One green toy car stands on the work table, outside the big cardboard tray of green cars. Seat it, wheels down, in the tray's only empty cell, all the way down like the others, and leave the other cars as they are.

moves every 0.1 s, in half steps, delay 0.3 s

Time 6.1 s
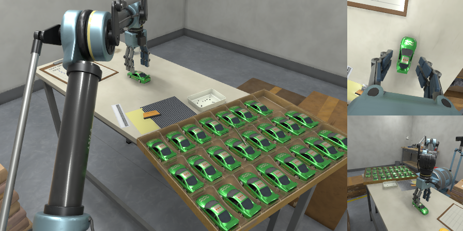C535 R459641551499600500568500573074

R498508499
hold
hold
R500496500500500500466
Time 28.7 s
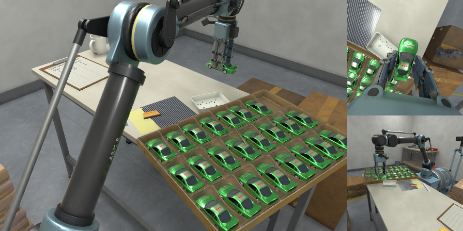C535 R550620516499600501564500577050

R599512448501516498500
R595520450498516499500
R590536454498516499500
R580548459498516499500
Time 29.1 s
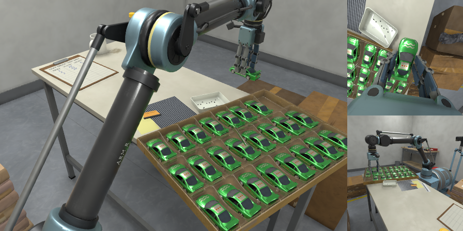C535 R571621506499600500572501569050

R556554470501514498500
R531552482501510498500
R513538492498506499500
R505524496498504499500
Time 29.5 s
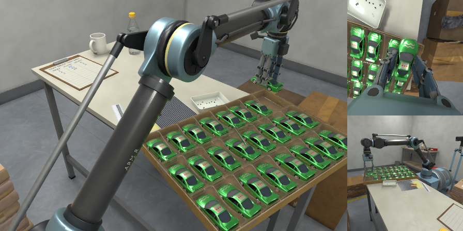C535 R591628497499600500580501560050

R498510499500502500500
hold
hold
hold
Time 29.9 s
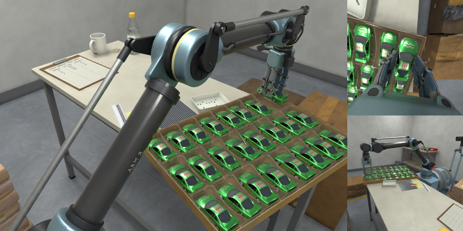C535 R595638494500600499583501555050

hold
R500498500
R501502503
R501506503
R499508502
R498508499501500498500
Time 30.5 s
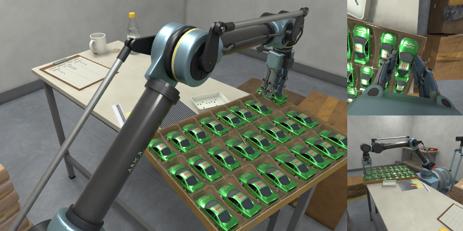C535 R595638494499600500583501555050

R498508499
R498506499
R498508499
R498508499
